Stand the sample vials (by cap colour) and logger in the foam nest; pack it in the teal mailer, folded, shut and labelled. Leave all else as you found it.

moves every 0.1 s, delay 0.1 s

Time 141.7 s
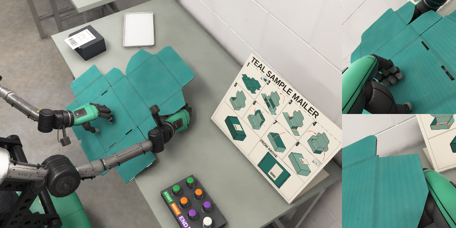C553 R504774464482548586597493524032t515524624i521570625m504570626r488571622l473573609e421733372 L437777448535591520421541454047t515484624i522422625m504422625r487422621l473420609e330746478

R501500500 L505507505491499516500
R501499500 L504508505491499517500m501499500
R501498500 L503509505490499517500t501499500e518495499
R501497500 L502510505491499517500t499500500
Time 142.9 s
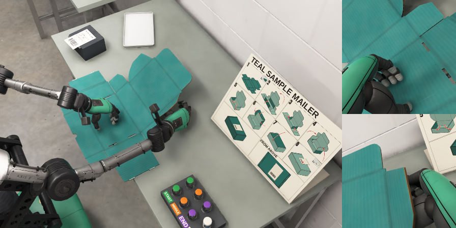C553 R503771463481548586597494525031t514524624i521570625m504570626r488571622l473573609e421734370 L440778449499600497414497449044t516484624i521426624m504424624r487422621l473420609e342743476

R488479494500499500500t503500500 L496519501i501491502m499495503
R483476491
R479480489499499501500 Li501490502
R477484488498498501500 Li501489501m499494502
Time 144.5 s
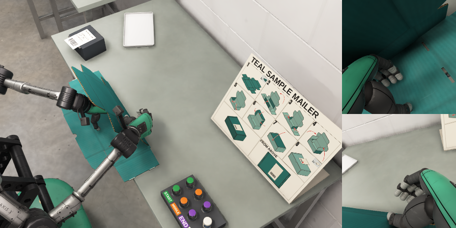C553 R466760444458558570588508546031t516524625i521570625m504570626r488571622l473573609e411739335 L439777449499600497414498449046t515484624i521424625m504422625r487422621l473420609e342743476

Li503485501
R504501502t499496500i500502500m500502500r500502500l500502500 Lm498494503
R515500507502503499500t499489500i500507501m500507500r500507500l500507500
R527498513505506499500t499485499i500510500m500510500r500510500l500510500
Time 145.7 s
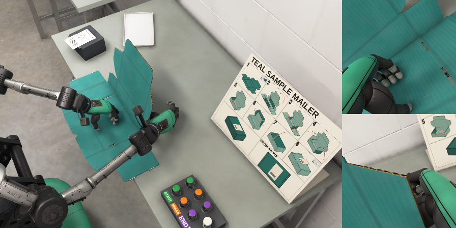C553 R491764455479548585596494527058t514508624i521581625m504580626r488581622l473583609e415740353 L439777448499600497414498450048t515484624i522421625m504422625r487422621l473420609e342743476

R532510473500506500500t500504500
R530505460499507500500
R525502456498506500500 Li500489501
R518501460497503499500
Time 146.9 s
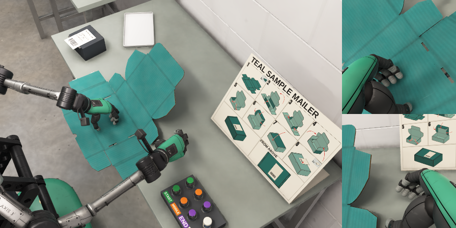C553 R496765422481572566591487540053t514513624i521581625m504580626r488581622l473583609e417733330 L440777448499600497414498450048t515484624i522421625m503422625r487422621l473420609e342743476

R481498486487488494500e503484477 Li499492501
R481497487487487494500 Lm501493503
R483497489488487494500
R484499492490486494500
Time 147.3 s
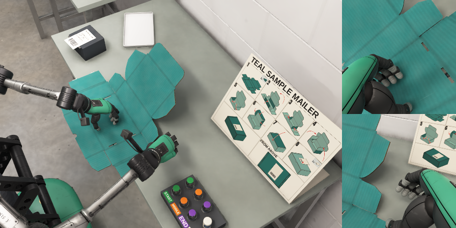C553 R487763415478585547580488558053t514513624i521581625m504580626r488581622l473583609e417727320 L440777448499600497414498450047t515484624i522421626m503423625r487422621l473420609e342743476

R485500496491485494500 Li498493500
R486500499492485494500
R489501504494484495500 Lm502493503
R490503508495483495500 Li498494501m502493503
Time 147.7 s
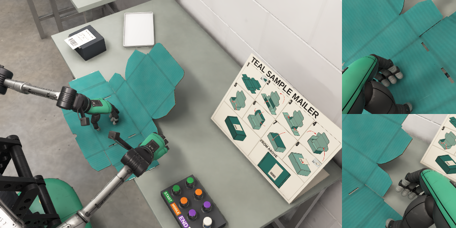C553 R479763412479593531565490575053t514513624i521581625m504580626r488581622l473583609e419723317 L440777448499600497414498450047t515484624i522421625m503423625r487422621l473420609e342743476

R491503511496483495500
R491503512497483495500
R491503513497483495500
R491503513497482495500 Li498495500m501492502
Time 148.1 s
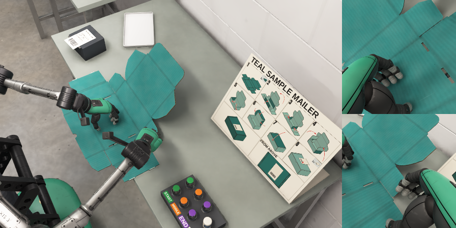C553 R474763415480596520543491590053t514513624i521581625m504580626r488581622l473583609e421723320 L440777449499600497414498450047t515484624i521421626m504423625r487422621l473420609e342743476

R491504512497482495500
R491504512497483495500 Li498495500
R491503513497483495500
R491503513496483495500 Li498496501m501492503
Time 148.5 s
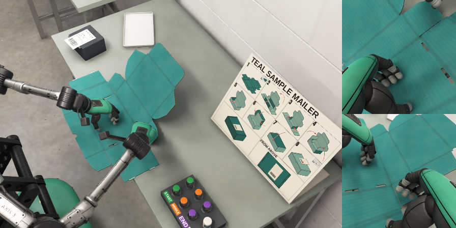C553 R469765419484598511518492598053t514513624i521581625m504580626r488581622l473583609e424724325 L440777448499600497414498450048t515484624i521421625m504422625r487422621l473420609e342743476

R490503512496483495500
R490503512497482495500
R490504512497482495500 Li498497501
R491504512497483495500
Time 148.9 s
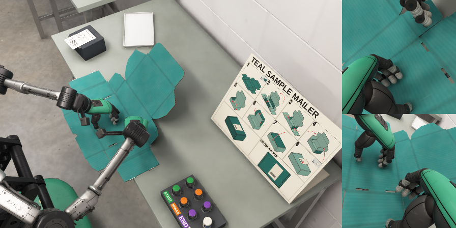C553 R465765424490600502491497600053t514513624i521581625m504580626r488581622l473583609e427724331 L440777448499600497414498450047t515484624i521421625m504422625r487422621l473420609e342743476

R495503508498489497500
hold
Li498497500
hold
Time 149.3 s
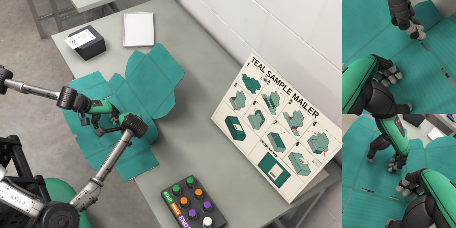C553 R462766427495600498475501597053t514513624i521581625m504580626r488581622l473583609e429724335 L440777448500600497414498450047t515484624i521421626m504423625r487422621l473420609e342743476

Li498498500
Li498498501
R503501502 Lm501491503
R503502503 Li498498501
hold
Li498499501m501491503
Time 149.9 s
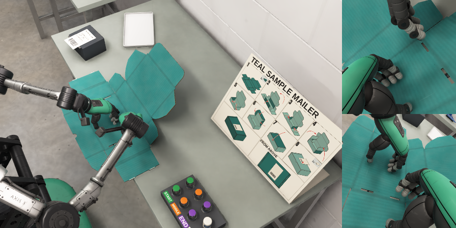C553 R462766427495600498475500597053t514513624i521581625m504580626r488581622l473583609e429724336 L440777448499600497414498450047t515484624i521421625m504423625r487422621l473420609e342743476

hold
hold
L495499503500500503500t500505500i498493500m501485502r500495500l500495500
R502502502 L492480503502501500500t500510500i498486500m502478501r500490500l500492500
R497504509500497499500 L489474503502506495500i500490499m501481500
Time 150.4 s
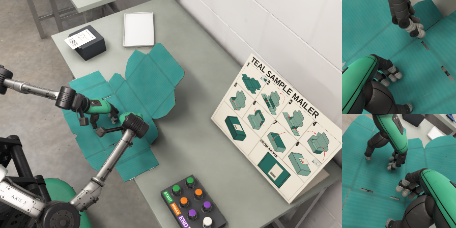C553 R462767427495600498475500597053t514513624i521581625m504580626r488581622l473583609e429724336 L438776449499600498414499450057t515487624i519417626m505412627r487419621l473416610e342744476

R490508518500493498500 L482481502501511492500t500506500i502497500m499500499
R482514530501489498500 L476491502501513490500i502502500m498509499l500498499
R477519540501486497500 L475495503500514489500m499510499
R479521539501486497500 L475496503500515489500
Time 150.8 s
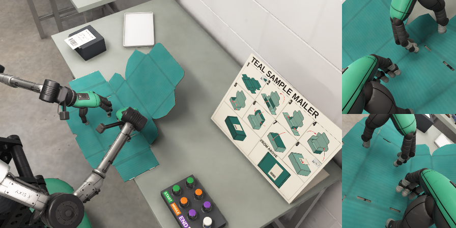C553 R457771437497600499464500593053t514513624i521581625m504580626r488581622l473583609e429726342 L431769450513599500408512464070t515495625i521411626m504409626r487412621l473411609e332743483

R484521532501488498500 L476496504501514489500l500499500e459484528
R491520517 L476497503501514489500e460480527
R496518505501498499500 L476497502501515489500
R499516499 L476497503500515489500
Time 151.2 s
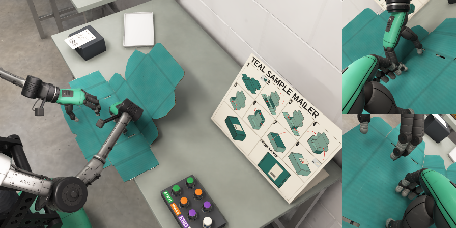C553 R452780448500600499451501587052t514513624i521580625m504580625r488581622l473583609e429729355 L422767452529596497405528484068t515495625i521412626m504412626r487412621l472409609e314737495

R500518498 L476497503500514489500
R500519498t501501501 L477498504500514489500
Rm500503501 L479498505501514489500
Rt501503501 L479498505501514489500
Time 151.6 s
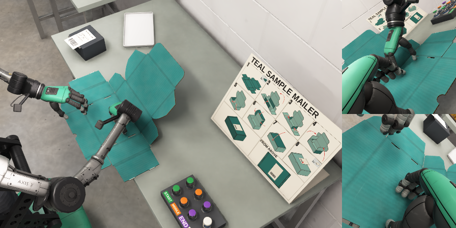C553 R452780448501600501451500587052t515511624i521579625m504578625r488581622l473583609e428729356 L411765453544589491411544504068t515495625i521412626m504412626r487412621l473410609e298725503

Ri499502501m500504501 L479498505500515489500
Rt501504501m499505501 L479498504500515489500
L481499504500514490500
Rt501504501i499503501m499505501 L488500503500509495500
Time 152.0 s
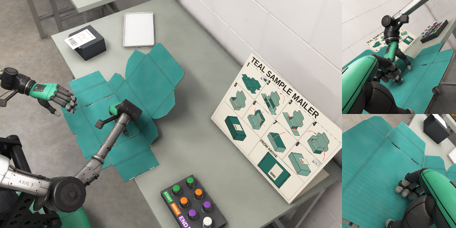C553 R452780448501600500451500587053t515511624i521579625m504579625r488581622l473583609e428729356 L402763454556581482422559523068t515495625i521412626m504412626r487412621l473410609e285715505

Rt501505501
L503501502500500500500
Rm500503501
Rt501505500i499504501 L503501502
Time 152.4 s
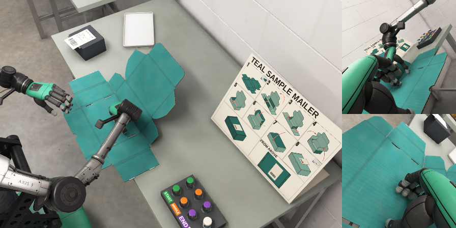C553 R452780448501600500451501587053t515512625i521579625m503581625r488581622l473583609e428729356 L400763454557579479426561527068t515495625i521412626m504412626r487412621l473410609e281713502

L503504501
L505523496
Rt501505500m501502500 L507541491
L512542491
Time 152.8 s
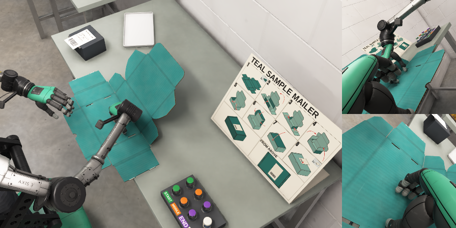C553 R452780448501600500451500587053t515513625i521579626m504582626r488581622l473583609e428729356 L401769453557579479425561527068t515495625i521412626m504412626r487412621l473410609e281716500

Ri499504500m501501500 L518532494500499500500
Rt502506500 L523515500500498499500
Rm500499500 L523500504499496499500
Ri499505500 L517489505499496499500
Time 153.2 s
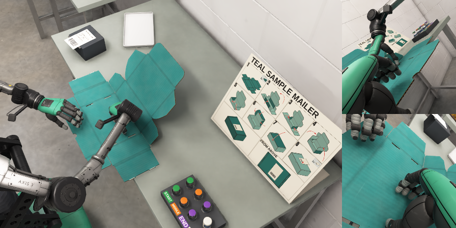C553 R452780448501600500451500587054t515513625i521580625m505583625r488581622l473583609e428729356 L408779451559578480426562525068t515495625i521412626m504412626r487412621l473410609e286729492

Rm500498500 L510482505500496499500
L506479504500496499500
Rm499497500 L506479505500495500500
L509479506500493501500t498496500
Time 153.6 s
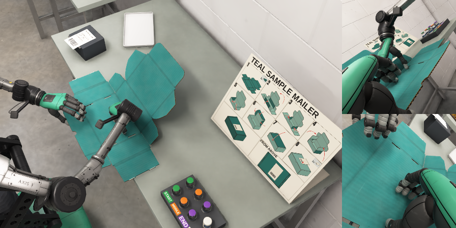C553 R452780448501600500451501587054t515512625i521580625m504583625r488581622l473583609e428729356 L411772452561577483425563520071t517498624i521412626m504412626r487412621l473410609e288728494

Rt502507500m500496501 L512479507501492503500e511492517
L514483509501490506500t497493500e520491522
Rm500496500 L516487511501489509500e525494520
Rt502507499 L518490512501488512500t497492500
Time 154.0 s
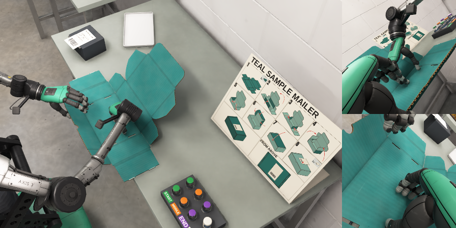C553 R452780448501600500451501587054t515512625i521580625m504582625r488581622l473583609e428729356 L415764455558581492420559510071t516498624i521412626m504412626r487412621l473410609e292726500

Rt502508499i500505501 L519492512501487513500t497492500
Rm500496500 L519494512500487514500t497492500
Ri500505501 L520496513500487514500t497492500
L521499515499488513500
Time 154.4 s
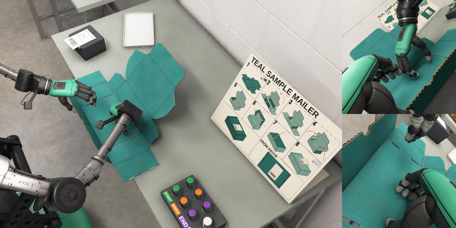C553 R452780448501600501451500587052t515513624i521581625m504578625r488581622l473583609e428729356 L421762459542591501410542495070t515497624i521412626m504412626r487412621l473410609e304728503

Rm500501500 L521500516499488513500t497492501
Rm500502500 L520503516498488514500t498491501
Rt501507500m500503500 L520506516497488514500t498492500
Rt501507501m500502500 L520508516496488513500
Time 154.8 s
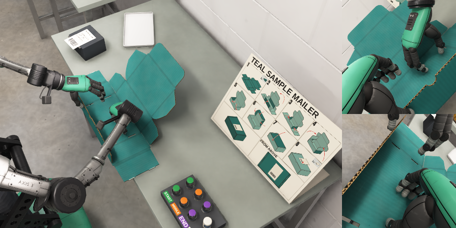C553 R452780448501600501451500587052t515513624i521581625m504579625r488581622l473583609e428729356 L428762464523597504405523478068t515494625i521412626m504412626r487412621l473410609e318733500

Ri500503501 L519510517496488513500
L518512517496488513500
Ri500503500 L517513515496489511500
Ri500503500 L508507508498493507500e514499497
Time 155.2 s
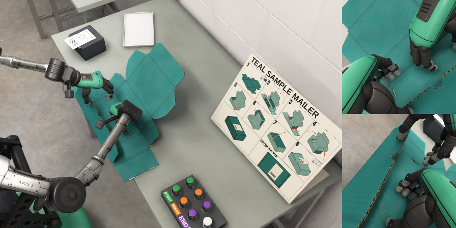C553 R452780448501600500451500587052t515513625i521581626m504580625r488581622l473583609e428729356 L433766469504600500408504461067t515493624i521412626m504412626r487412621l473410609e331735496

L497499500500498502500t498495500
L486494491501503496500
L478494486503506492500
Ri500502500 L474499483504506491500t499498500
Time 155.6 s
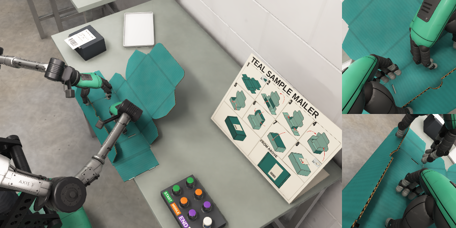C553 R452780448501600500451501587052t515513625i521581625m504580625r488581622l473583609e428729356 L430764468504600501408504460064t514491624i521412626m504412626r487412621l473410609e332735496

L474503483503505492500
L477503487502503495500t500501500
L482497494501501497500t501501500
L489478504t502503500
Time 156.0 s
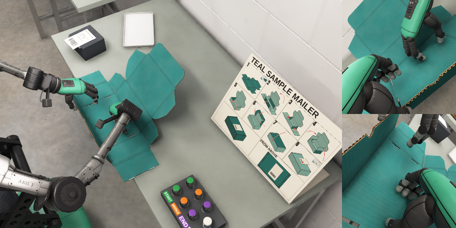C553 R452780448501600500451501587052t515513625i521581625m504580625r488581622l473583609e429729356 L419763462515599505407516466064t513491624i521412626m504412626r487412621l473410609e319735498

L495463512t502503500e500487514
Ri499501501 L499472511500500500500t501503500e504490511
Rt501507499 L502490506
hold
